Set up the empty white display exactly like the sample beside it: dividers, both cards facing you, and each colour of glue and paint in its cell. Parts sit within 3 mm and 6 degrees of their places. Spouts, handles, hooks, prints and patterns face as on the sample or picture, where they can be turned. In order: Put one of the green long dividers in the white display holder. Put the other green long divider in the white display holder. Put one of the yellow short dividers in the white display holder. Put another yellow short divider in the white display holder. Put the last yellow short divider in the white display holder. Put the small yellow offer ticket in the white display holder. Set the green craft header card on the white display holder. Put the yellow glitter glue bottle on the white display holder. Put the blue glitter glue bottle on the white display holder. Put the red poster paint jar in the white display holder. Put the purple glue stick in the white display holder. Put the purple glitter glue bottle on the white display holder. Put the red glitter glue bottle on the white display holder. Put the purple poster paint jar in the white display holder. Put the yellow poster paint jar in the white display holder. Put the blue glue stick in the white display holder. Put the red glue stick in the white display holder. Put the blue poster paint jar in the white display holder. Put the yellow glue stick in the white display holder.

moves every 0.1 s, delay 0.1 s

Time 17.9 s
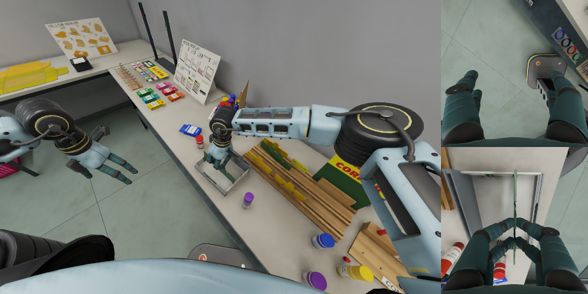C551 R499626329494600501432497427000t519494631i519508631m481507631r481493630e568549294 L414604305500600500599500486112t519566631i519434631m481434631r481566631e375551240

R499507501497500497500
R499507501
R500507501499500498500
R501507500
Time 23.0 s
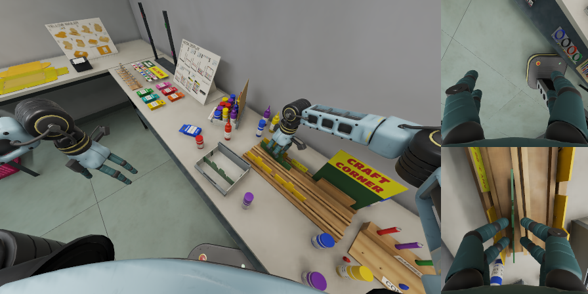C551 R563633349500600500416500446018t519483631i519517631m481517631r481483631e597553284 L414604305500600500599500486112t519566631i519434631m481434631r481566631e374551240

R502500500t500504500i500495500m500496500r500504500
R503501500
Rt500504500i500495500m500496500r500504500
R502500500t500504500i500495500m500496500r500504500
Rt500504500i500495500m500496500r500504500
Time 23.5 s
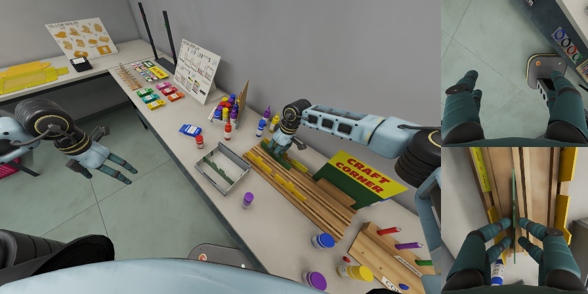C551 R564633350500600500416500446009t519488631i519512631m481513631r481487631e597554284 L414604305500600500599500486112t519566631i519434631m481434631r481566631e374551240

Rt500504500i500495500m500496500r500504500
Rt500504500i500495500m500496500r500504500
R501500499t500504500i500495500m500496500r500504500
Rt500499500i500500499m500496500r500504500
Rt500502499i500495498m500497499r500503499
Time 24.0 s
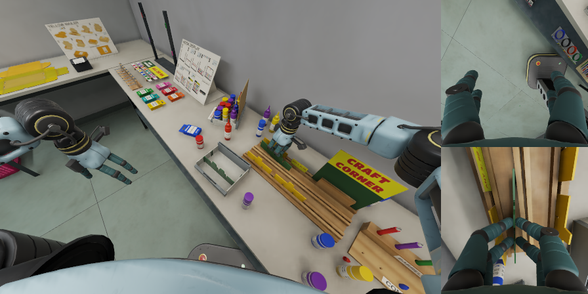C551 R564633350500600500416500446000t519492631i519508632m481509631r481492631e597554284 L414604305500600500599500486112t519566631i519434631m481434631r481566631e374551240

Rt500508496i500487494m500490495r500510495
Rt500512494i500481490m500483491r500517491
R501498499t500513494i500481490m500482490r500518490
R501496499m500483491
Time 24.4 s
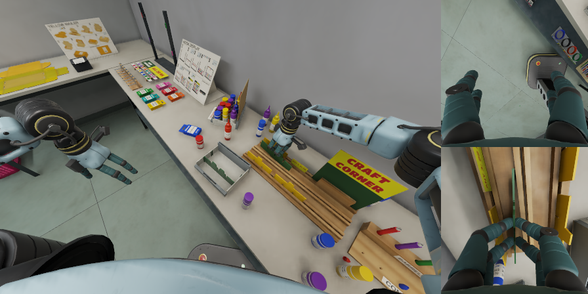C551 R564633350500600500416500446000t519493630i519507631m481507631r481493631e596554284 L414604305500600500599500486112t519566631i519434631m481434631r481566631e374551240

R500493499
R500490499
R500486499e500491501
R501485499
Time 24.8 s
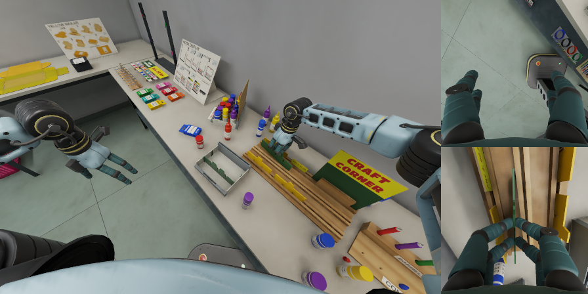C551 R564631350500600500416500446000t519493630i519507631m481507630r481493630e597553284 L414604305500600500599500486112t519566631i519434631m481434631r481566631e374551240

R501488499
hold
hold
R500498499
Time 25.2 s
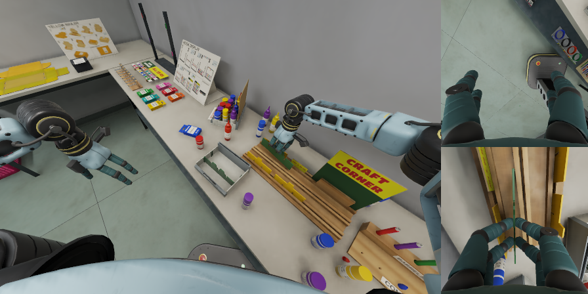C551 R564629350500600500416500446000t519493630i519507631m481507630r481493630e597551284 L414605305500600500599500486112t519566631i519434631m481434631r481566631e374551240

hold
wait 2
R500492499500499500500
R498484498
R489470496500497500500
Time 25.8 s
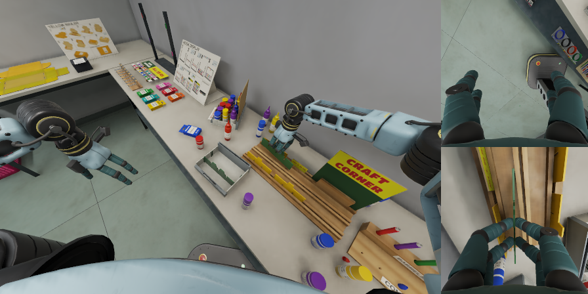C551 R564628350500600500416500446000t519493630i519507631m481507630r481493630e597551284 L414605305500600500599500486112t519566631i519434631m481434631r481566631e374551240

R477462494500496500500
R460462490500494500500
R446468488500493500500
R436478486499493500500
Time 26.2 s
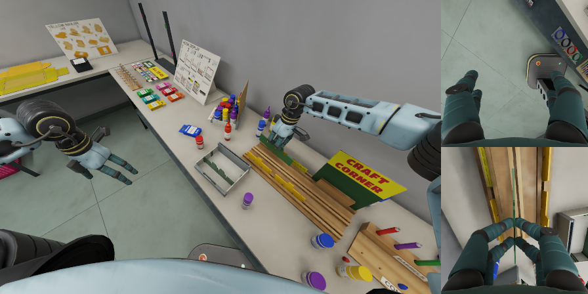C551 R558619349500600500418500443000t519493630i519507631m481507630r481493630e596547284 L414605305500600500599500486112t519566631i519434631m481434631r481566631e374551240

R431488484499493500500
R429494484500493500500
R428499484500493501500
R428503484500493501500
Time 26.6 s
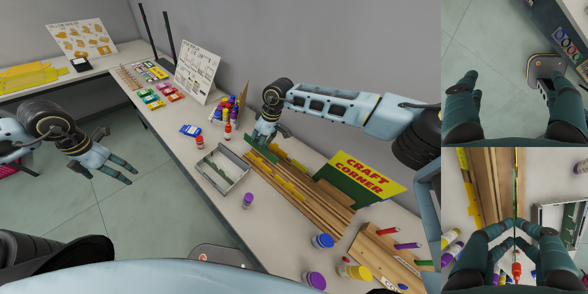C551 R539613345501600500422500437000t519493630i519507631m481507630r481493630e588544288 L414605305500600500599500486112t519566631i519434631m481434631r481566631e374551240

R429507484500493501500e454502514
R434514485500493501500
R442521486500494501500
R459524489
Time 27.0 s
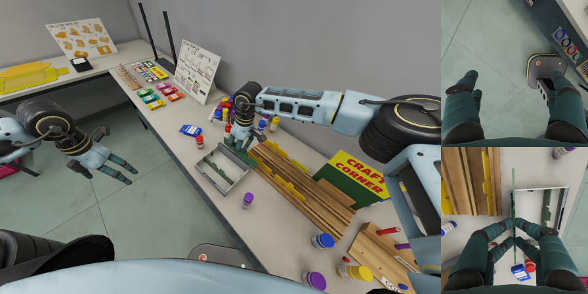C551 R517615340500600500427500431000t519493630i519507631m481507630r481493630e575544293 L414605305500600500599500486112t519566631i519434631m481434631r481566631e375551240

R475523493
R489517496
R496511498500499500500
R499506498
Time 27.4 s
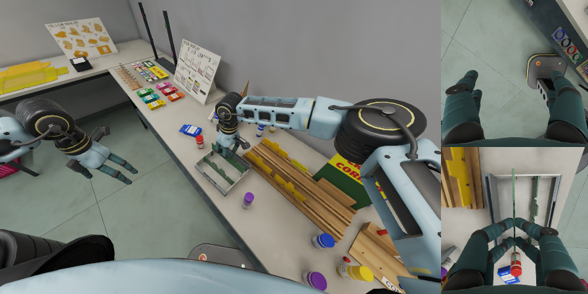C551 R507622338500600499430500429000t519493630i519507631m481507630r481493630e567548294 L414604305500600500599500486112t519566631i519434631m481434631r481566631e375551240

hold
hold
hold
hold
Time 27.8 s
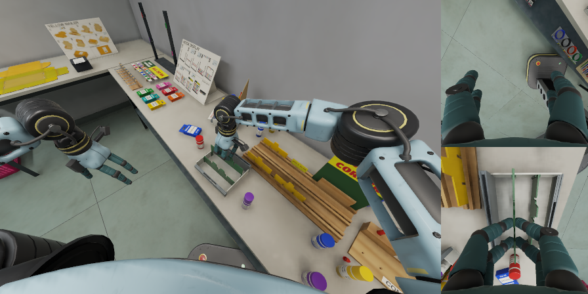C551 R506623338500600499430500428000t519493630i519507631m481507630r481493630e566549295 L414604305500600500599500486112t519566631i519434631m481434631r481566631e375551240

R501500500
R501500500499501499500
R500501500497501498500
R500502500496501497500
R499504501
R498505501
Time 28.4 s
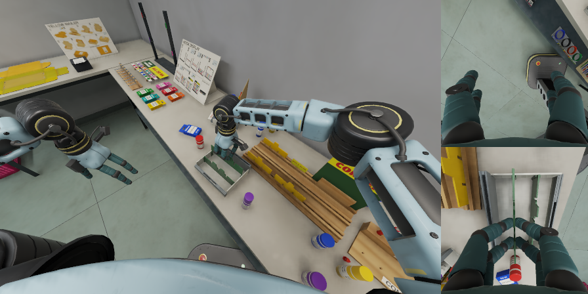C551 R506624338502600497430499429000t519493630i519507631m481507630r481493630e564549295 L414604305500600500599500486112t519566631i519434631m481434631r481566631e375551240

R499505501
R500505499502500501500
R502506498503500502500
R503506497504500503500
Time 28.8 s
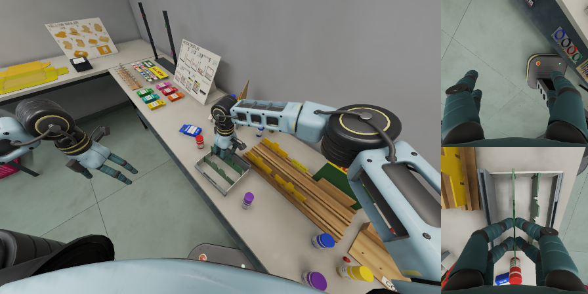C551 R505625339503600496430499429000t519493630i519507631m481507630r481493630e562551295 L414604305500600500599500486112t519566631i519434631m481434631r481566631e375551240

R503507497503500503500
R503507497502500503500
R502507498
R501507498
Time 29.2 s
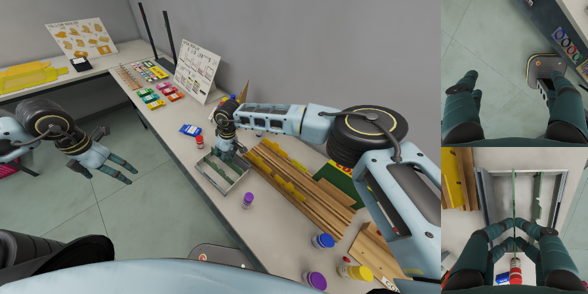C551 R506628338500600499430499429000t519493630i519507631m481507630r481493630e565551295 L414604305500600500599500486112t519566631i519434631m481434631r481566631e375551240

R501508498
R501508499
R501508499t500511495m500483490
R501507499
